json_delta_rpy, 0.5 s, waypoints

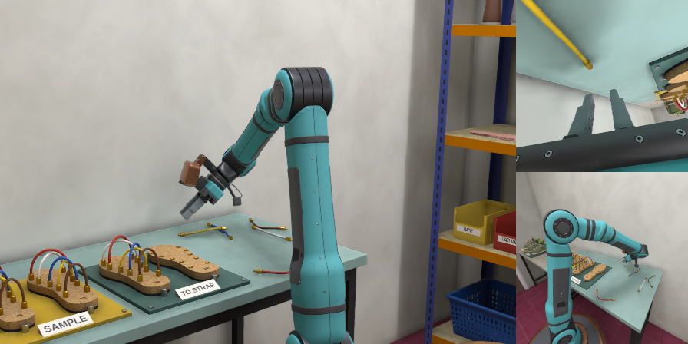R 708 -60 73, 25 69 -68, -94 34 1, 24. Camera -980 1003 627, 77 -61 -21, -62 -79 1

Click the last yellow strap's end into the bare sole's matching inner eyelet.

{"arm": {"position": {"x": 11.9, "y": -7.1, "z": -55.6}, "rotation": {"roll": 3.9, "pitch": -2.1, "yaw": 7.2}}}
